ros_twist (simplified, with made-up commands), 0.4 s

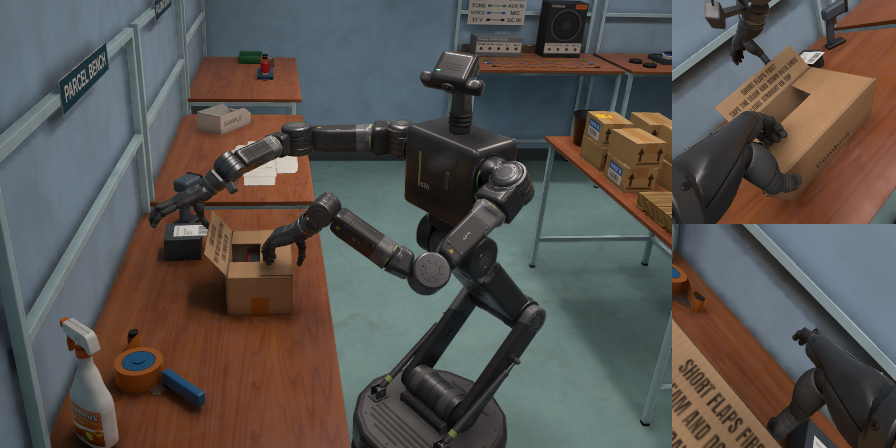R 709 -335 177, 24 -4 -97, 96 -16 24, 96, tips 14 -35 107, 21 130 107, 4 130 108, -13 131 104, -30 124 84. L 509 -103 139, -8 -16 -98, -65 75 -7, 60, tips 15 -9 124, 21 -85 125, 4 -85 125, -13 -85 122, -27 -84 111. Base. Camera 1333 1306 1012, -52 -74 -42, -83 56 3

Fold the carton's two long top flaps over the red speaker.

right_twist: {linear: {x: -0.093, y: 0.054, z: 0.033}, angular: {x: 0.02, y: 0.10, z: 0.00}}
right_gripper: {position: 0.096}
right_thumb: {thumb_x: 0.002, thumb_y: -0.003, thumb_z: -0.002}
right_index: {index_x: 0.000, index_y: 0.000, index_z: 0.000}
right_middle: {middle_x: 0.000, middle_y: 0.000, middle_z: 0.000}
right_ring: {ring_x: 0.000, ring_y: 0.000, ring_z: 0.000}
right_little: {little_x: 0.000, little_y: 0.000, little_z: 0.000}
left_twist: {linear: {x: 0.000, y: 0.000, z: 0.000}, angular: {x: 0.00, y: 0.00, z: 0.00}}
left_gripper: {position: 0.060}
left_thumb: {thumb_x: 0.000, thumb_y: 0.000, thumb_z: 0.000}
left_index: {index_x: 0.000, index_y: 0.000, index_z: 0.000}
left_middle: {middle_x: 0.000, middle_y: 0.000, middle_z: 0.000}
left_ring: {ring_x: 0.000, ring_y: 0.000, ring_z: 0.000}
left_little: {little_x: 0.000, little_y: 0.000, little_z: 0.000}
cmd_vel: {linear: {x: 0.000, y: 0.000}, angular: {z: 0.000}}
